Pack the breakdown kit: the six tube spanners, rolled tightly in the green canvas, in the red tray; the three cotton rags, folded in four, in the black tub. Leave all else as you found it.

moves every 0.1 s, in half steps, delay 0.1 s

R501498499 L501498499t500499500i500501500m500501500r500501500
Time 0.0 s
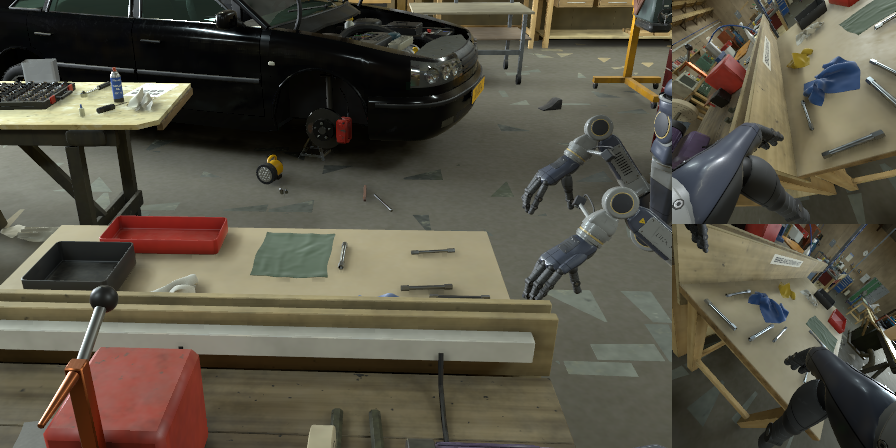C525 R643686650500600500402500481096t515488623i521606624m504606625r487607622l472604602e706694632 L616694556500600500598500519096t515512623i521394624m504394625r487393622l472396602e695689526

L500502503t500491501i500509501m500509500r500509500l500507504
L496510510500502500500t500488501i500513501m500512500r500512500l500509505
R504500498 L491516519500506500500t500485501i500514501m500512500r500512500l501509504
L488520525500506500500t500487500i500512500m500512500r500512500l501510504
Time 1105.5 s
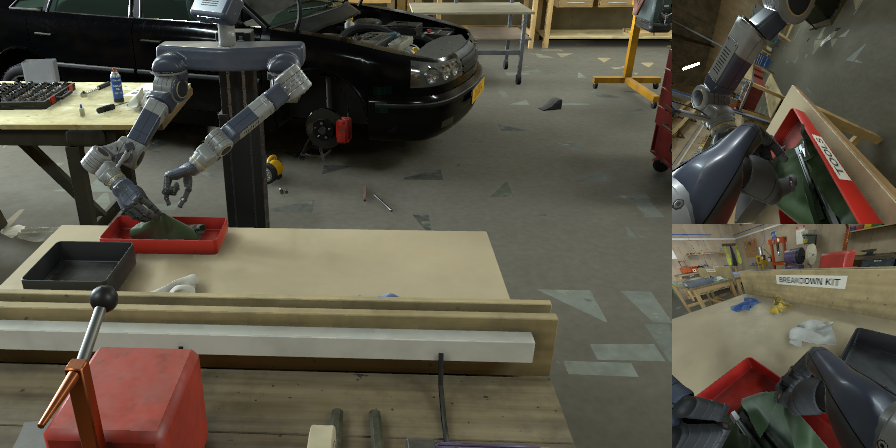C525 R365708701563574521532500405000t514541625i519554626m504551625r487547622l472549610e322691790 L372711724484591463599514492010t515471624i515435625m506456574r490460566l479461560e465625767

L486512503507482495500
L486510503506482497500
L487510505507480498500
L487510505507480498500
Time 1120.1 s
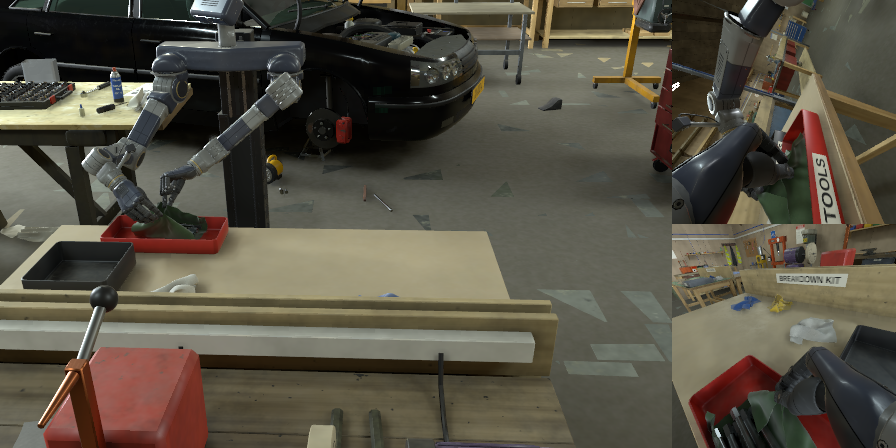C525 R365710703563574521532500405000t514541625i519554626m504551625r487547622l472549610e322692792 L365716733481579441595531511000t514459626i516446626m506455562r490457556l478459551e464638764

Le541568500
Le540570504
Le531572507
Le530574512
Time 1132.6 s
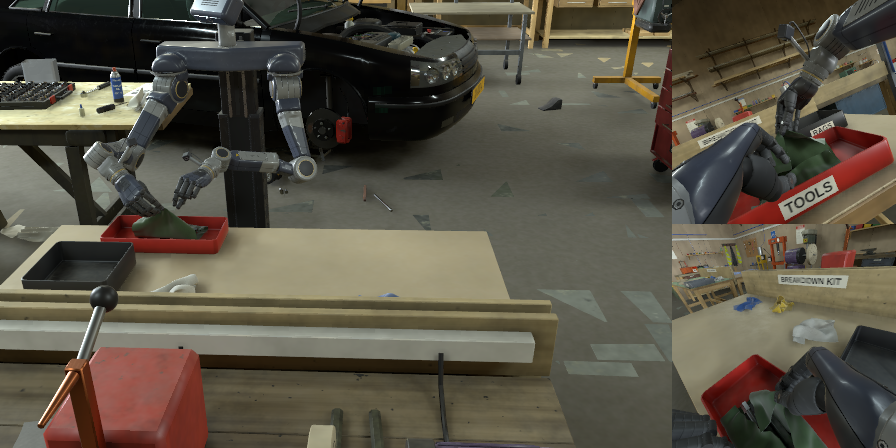C525 R365707707563574521532500405000t514541625i519554626m504551625r487547622l472549610e320694794 L373716734457574448512561578006t515468624i516438625m507456574r490460566l479460559e470715807

hold
hold
hold
hold
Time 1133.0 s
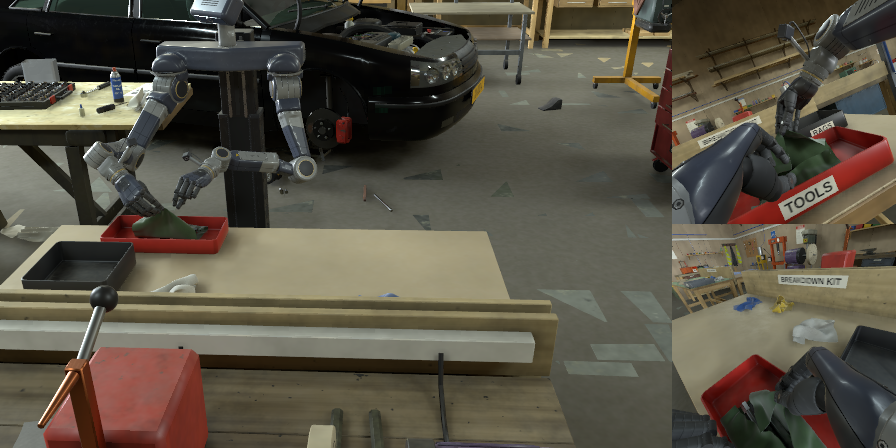C525 R365707707563574521532500405000t514541625i519554626m504551625r487547622l472549610e320694794 L373716734457574448512561578006t515468624i516438625m507456574r490460566l479460559e470715807

hold
hold
hold
hold
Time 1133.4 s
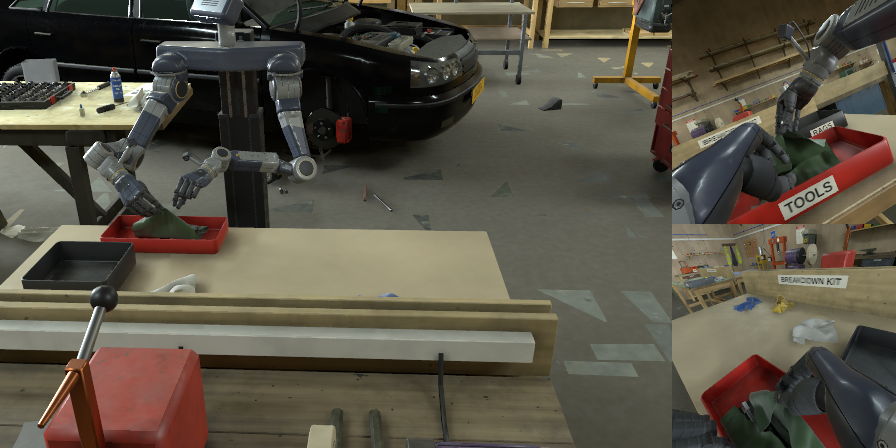C525 R365707707563574521532500405000t514541625i519554626m504551625r487547622l472549610e320694794 L373716734457574448512561578006t515468624i516438625m507456574r490460566l479460559e470715807

hold
hold
L503500500497502497500t500498500i500502500
L505502494497504494500t500494499i500504499m500500499r500500499
L507502490497506492500t500499500i500502500m499500500r499500500
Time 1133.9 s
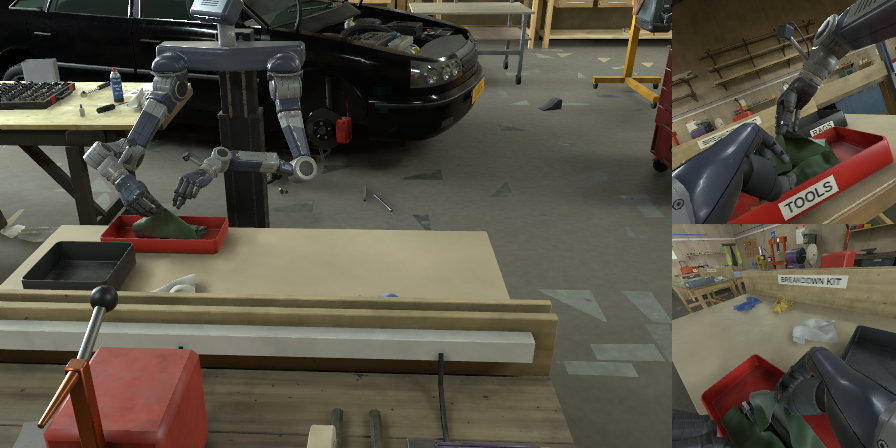C525 R365707707563574521532500405000t514541625i519554626m504551625r487547622l472549610e320694794 L373716733458574448514562577004t515467624i516439625m507456574r490460566l479460559e470715807

L507504487495508490500t501493498i501505498m500500499r500500499
L507504487494510489500t500502500i500499501m500500501r500500501
L507504487494510489500
L507504487493510490500
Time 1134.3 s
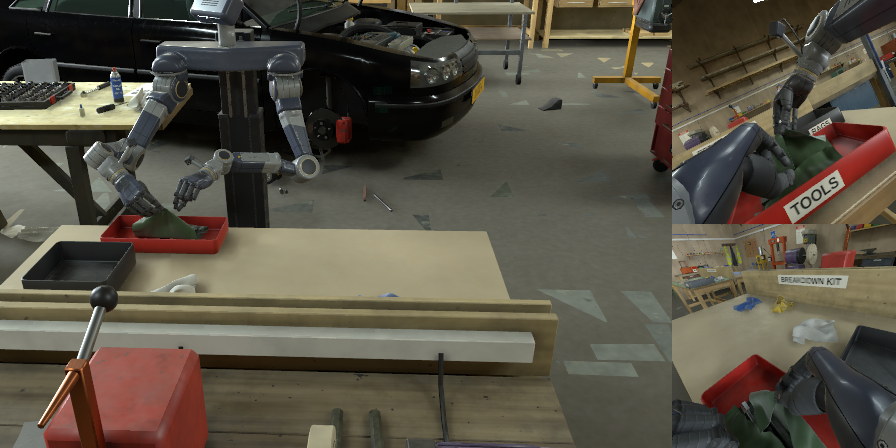C525 R365707707563574521532500405000t514541625i519554626m504551625r487547622l472549610e320694794 L374717730460576448523563574000t516464624i516441625m506456574r490460566l479460559e473713803

L504508487493508490500
L502508489494504492500
L498508490495502493500r500500499
L498508490494500495500
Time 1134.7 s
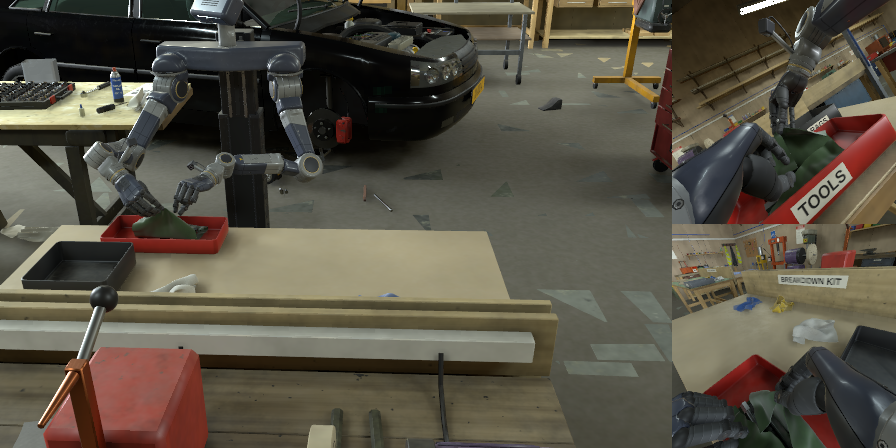C525 R365707707563574521532500405000t514541625i519554626m504551625r487547622l472549610e320694794 L374719727463576446531565570003t515466624i516440626m506456575r490460567l479460559e474711801

L500508489494500495500
L497510489494500495500
L497508489494500495500
L495506490496500496500
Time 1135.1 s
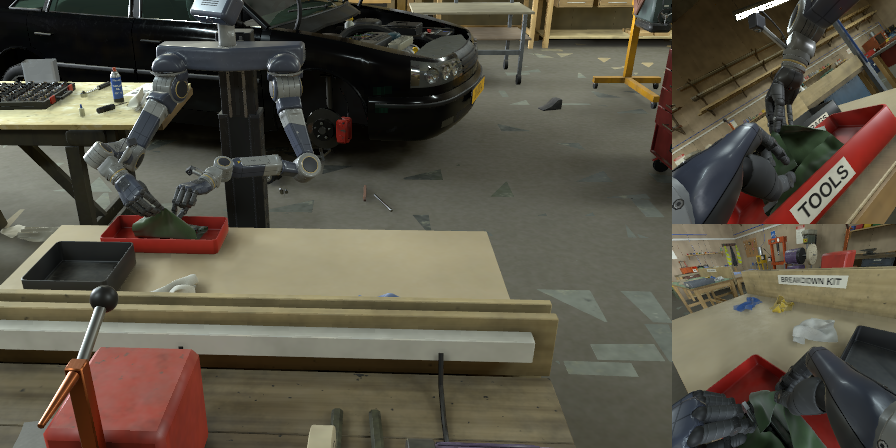C525 R365707707563574521532500405000t514541625i519554626m504551625r487547622l472549610e320694794 L374721724466575443534566567003t515466624i516440626m506456575r490460566l479460559e473711800

L495506490496500496500
L495504487
L497502486
L495502487
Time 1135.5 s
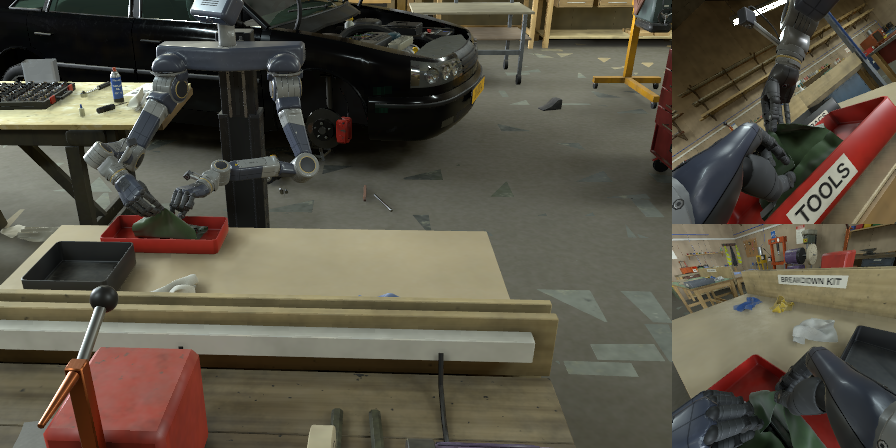C525 R365707707563574521532500405000t514541625i519554626m504551625r487547622l472549610e320694794 L372722721468574441536567565003t515466624i516440626m506456575r490460566l479460559e471710798

L495500490
L497498492e497492486
L498498496e498494487
L500500500e498496493
